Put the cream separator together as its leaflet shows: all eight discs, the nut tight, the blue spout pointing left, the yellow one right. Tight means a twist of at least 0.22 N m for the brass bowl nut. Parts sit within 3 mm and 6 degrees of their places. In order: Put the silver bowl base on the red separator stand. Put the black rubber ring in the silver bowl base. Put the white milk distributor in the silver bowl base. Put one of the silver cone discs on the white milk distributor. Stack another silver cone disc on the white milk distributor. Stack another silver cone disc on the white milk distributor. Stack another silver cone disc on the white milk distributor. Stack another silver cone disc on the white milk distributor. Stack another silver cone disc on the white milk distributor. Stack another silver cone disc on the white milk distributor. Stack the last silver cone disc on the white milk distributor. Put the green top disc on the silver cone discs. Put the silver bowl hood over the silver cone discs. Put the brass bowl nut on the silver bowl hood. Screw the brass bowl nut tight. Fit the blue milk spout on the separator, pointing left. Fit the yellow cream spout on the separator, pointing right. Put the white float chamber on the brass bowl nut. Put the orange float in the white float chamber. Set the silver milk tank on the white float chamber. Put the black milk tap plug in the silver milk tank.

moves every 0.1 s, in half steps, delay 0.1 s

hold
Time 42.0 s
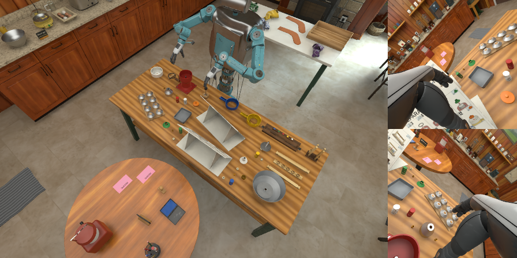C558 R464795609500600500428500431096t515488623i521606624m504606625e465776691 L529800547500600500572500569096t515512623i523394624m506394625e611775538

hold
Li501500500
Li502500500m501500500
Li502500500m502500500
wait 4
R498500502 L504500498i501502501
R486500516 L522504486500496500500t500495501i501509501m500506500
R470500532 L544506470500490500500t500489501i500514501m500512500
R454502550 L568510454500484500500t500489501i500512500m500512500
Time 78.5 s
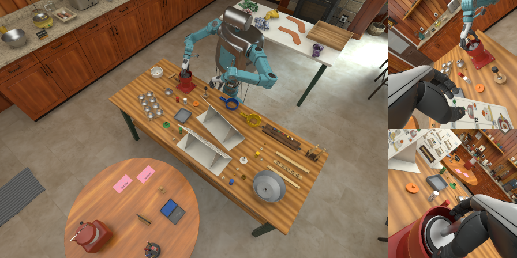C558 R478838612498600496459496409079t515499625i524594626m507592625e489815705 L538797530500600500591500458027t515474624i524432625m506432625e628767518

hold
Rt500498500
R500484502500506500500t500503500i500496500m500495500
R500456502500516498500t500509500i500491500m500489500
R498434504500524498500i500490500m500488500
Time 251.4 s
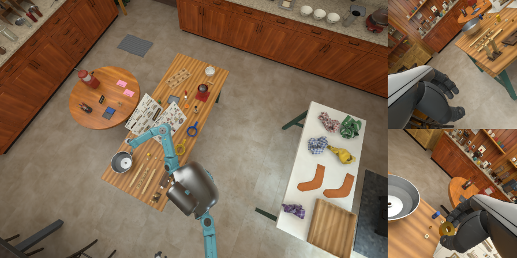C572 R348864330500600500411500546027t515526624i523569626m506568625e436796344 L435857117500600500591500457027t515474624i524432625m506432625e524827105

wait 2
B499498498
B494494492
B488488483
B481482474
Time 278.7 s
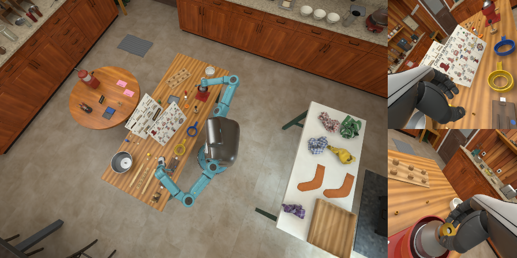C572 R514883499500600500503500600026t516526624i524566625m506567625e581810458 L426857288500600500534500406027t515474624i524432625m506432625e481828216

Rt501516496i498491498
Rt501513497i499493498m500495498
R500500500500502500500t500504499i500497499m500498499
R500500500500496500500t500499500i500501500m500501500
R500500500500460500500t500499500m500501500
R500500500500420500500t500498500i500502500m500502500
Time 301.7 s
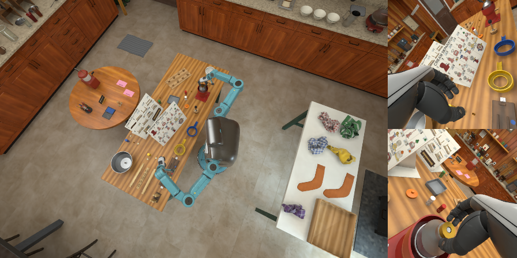C572 R515883499500600500400500507037t515521624i524573625m506573625e593821454 L427857288501600500534500406027t515474624i524432625m506432625e481827216

R498500500500390500500
R498502500500386500500
R500502500500406498500
R500502500500450498500
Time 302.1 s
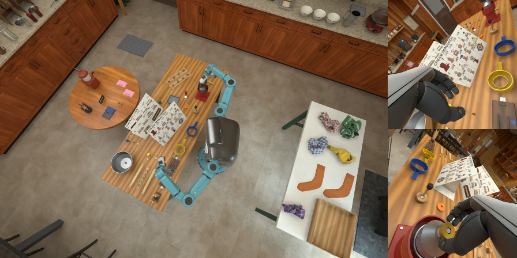C572 R514883499499600500424499435037t515521624i524573625m507573625e578830463 L426857288500600500534500406027t515474624i524432625m506432625e481827216

hold
hold
hold
hold
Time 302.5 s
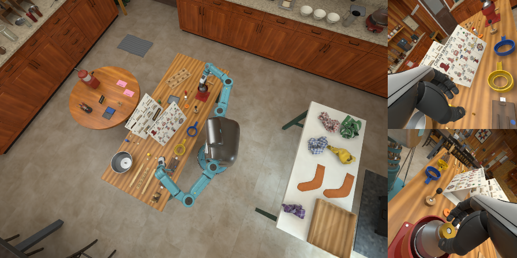C572 R514884499500600500433500425037t515521624i524573625m507573625e572831466 L427857287500600500534500406027t515474624i524432625m506432625e481827216

hold
Rt500505500i499496500m500495500
hold
Ri500496500
Rt500501500i500496500m500495500
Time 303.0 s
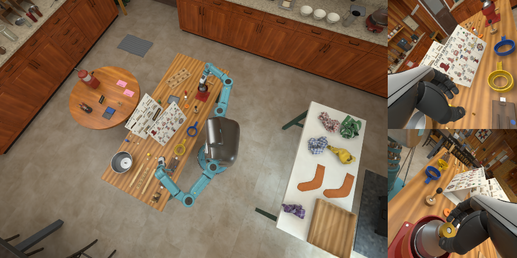C572 R514884499500600500433500425031t515524624i524570625m506570625e571831466 L427857288500600500534500406027t515474624i524432625m506432625e481827216

Rt500499500i500496500m500501500
Ri500495500m500501500
Rt500506499i500499500m500497499
Rt501520495i499493498m499490497
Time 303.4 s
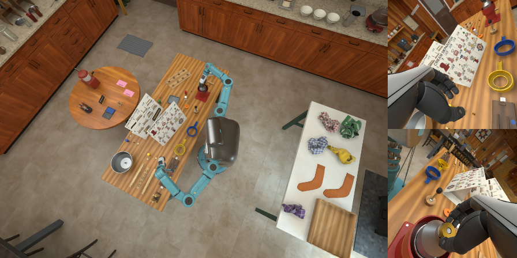C572 R514884499500600500433500426030t515522624i524566625m507569625e571831466 L426857288500600500534500406027t515474624i524432625m506432625e481827216

Rt502524493i498491497m499488496
Rt502524493i498490497
R500498500500510500500t502525492i498489496m500488495
R500498500500532500500i499488496
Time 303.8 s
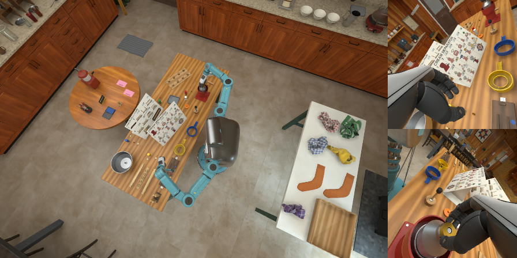C572 R514884499500600500433500426026t515526624i523566625m506567625e571831466 L427857288500600500534500406027t515474624i524432625m506432625e481827216

R500500500500548500500t502525492m500487495
R500498500500554500500t503526491
R500498500500556500500t504527491
R500500500500556502500t505529489i498488496m499485494
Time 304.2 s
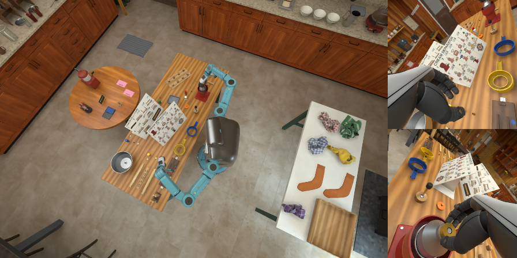C572 R515884499501600500414501448025t514526624i524565625m507567625e580829463 L427857287500600500534500406027t515474624i524432625m506432625e481827216

R500498500501556502500t506532487i497486495m499483493
R500498500502556500500t507534487i497485495m499482493
R500498502500556500500t508533487
R500498502500556500500t509533487
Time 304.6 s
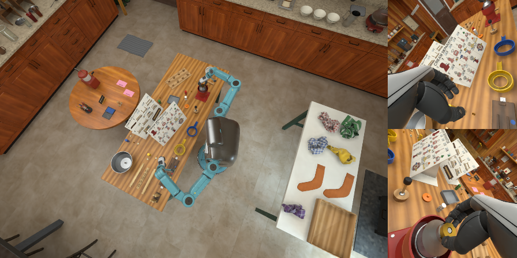C572 R515884499501600500401501486024t511527624i525565625m507567625e589825457 L427857288500600500534500406027t515474624i524432625m506432625e481827216

R500500502500550500500
R501500502500536502500
R500500500500500500500t513533487m498482492
hold
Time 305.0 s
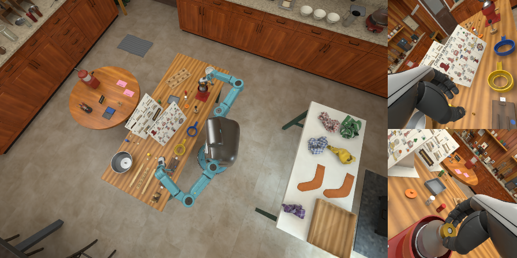C572 R514884499500600500402500520024t509527623i525564625m507568625e593820454 L427857287500600500534500406027t515474624i524432625m506432625e481827216

hold
hold
hold
Rt512532488m500484493
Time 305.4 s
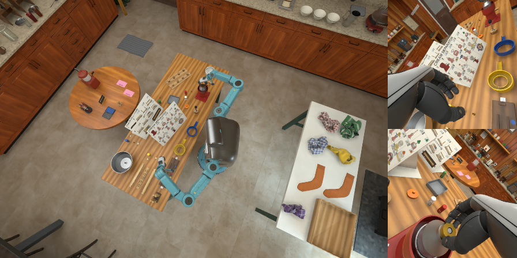C572 R514884499501600500401501514024t511527624i525564625m505567625e593821454 L426857287500600500534500406027t515474624i524432625m506432625e481827216

Rt506516496i498493498m501492497
Rt499500500i500501500m501500500
Rt500499500m500501500
Rt500499500i500502500m499501500
Rt501499500i500502500m499502500
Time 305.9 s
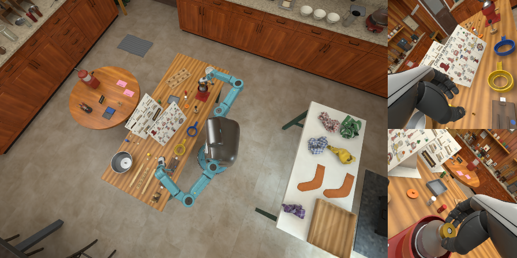C572 R514884499501600500401501514028t510524624i525566625m505569625e593821454 L426857288500600500534500406027t515474624i524432625m506432625e481827216

Rt501498500i500503500m500503500
Rt503495500i499506500m501505500
Rt503496500m501503500
Rt503498500i499503500m501501500
Rm501500500
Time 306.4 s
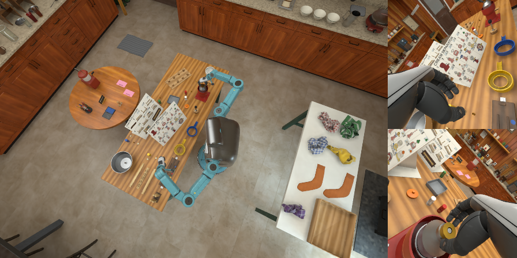C572 R514884499501600500401501514037t513520624i524572625m505573625e593821454 L426857288500600500534500406027t515474624i524432625m506432625e481827216

Rt501501500
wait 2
R500500502500502502500
R500500502500498502500
R501502502500472500500
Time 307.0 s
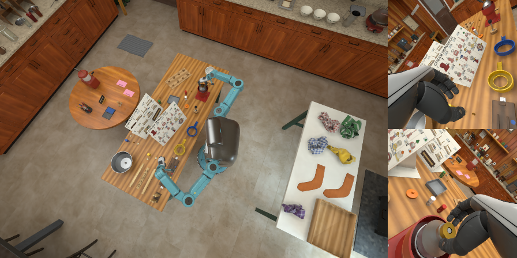C572 R514884499500600500401500515037t515521624i524573625m506573625e593821454 L426857288500600500534500406027t515474624i524432625m506432625e481827216

R500502500500446500500
R498500501500456502500
hold
hold
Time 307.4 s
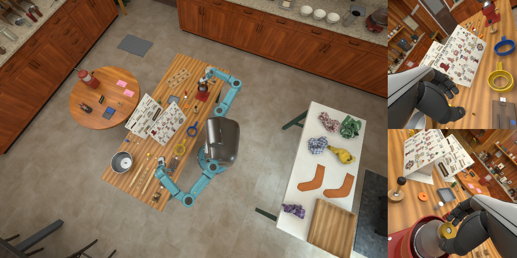C572 R514884499499600500401499488037t515521624i524573625m506573625e590826457 L426857288501600500534500406027t515474624i524432625m506432625e481827216

hold
R500500500
Rt501504500i500497500m500495500
hold
Rt500504500i500497500m500495500
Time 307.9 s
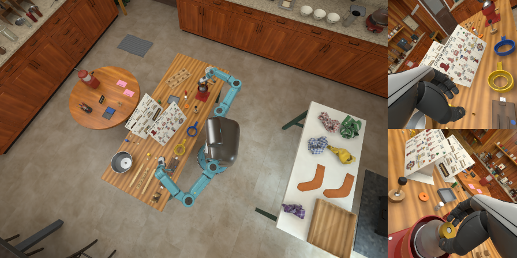C572 R514884499499600500401499488033t515522624i524571625m506571625e589826457 L426857288500600500534500406027t515474624i524432625m506432625e481827216

Rt500503500i500497500m500495500
Rt500498500i500497500m501500500
Ri500497500m500501499
Ri500497500
Ri500496500
Rt501507499i499499500m500497500
Rt502518496i499494498m500492498
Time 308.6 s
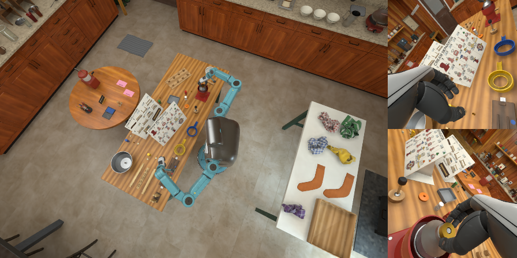C572 R514884499499600500401499488031t515522624i524566625m506569625e589826457 L426857288500600500534500406027t515474624i524432625m506432625e481827216

Ri499494498
Rt501516496i499492497m499492497
R500500500500506500500t501519495i498490497m499491497
R500500500500516500500t502522494i498488497m499489496
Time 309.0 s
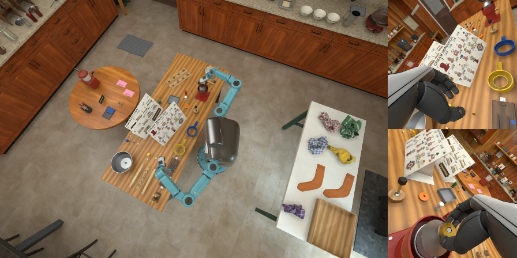C572 R514884499500600500401499488026t515525624i524566625m506567625e589826457 L427857288500600500534500406027t515474624i524432625m506432625e481827216

R500500500500524500500t502522493
R500500500500528500500t503523493i499488497m500488496
R500500500500530500500t504527491i498486496m500487495
R500500502500530500500t506530489i498485495m500485494
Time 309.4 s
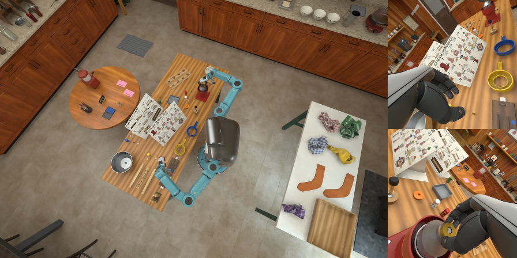C572 R514884499500600500400500503025t513526624i524565625m506567624e592823456 L427857287500600500534500406027t515474624i524432625m506432625e481827216

R500500502500528500500t508533487i497484494m499483493
R501500502500528500500
R501500502500530500500t510533487
R501500502500530500500t512533487m500483493
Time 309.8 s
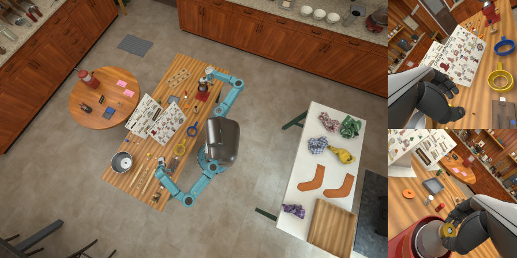C572 R514884499500600499403500523024t509527623i525564625m505567625e593819454 L427857287500600500534500406027t515474624i524432625m506432625e481827216

R501500504502526500500
R500500500500498500500
Rt515533487
hold
